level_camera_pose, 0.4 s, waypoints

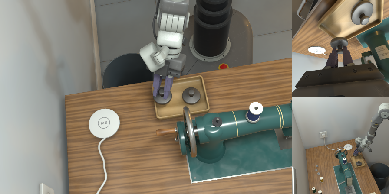R -55 964 454, -19 83 -53, 94 0 -34, 20. Camera 1056, -9 91 41, 99 10 0
R486741363481583447594500466020

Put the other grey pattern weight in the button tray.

R489743366481583447594500466000
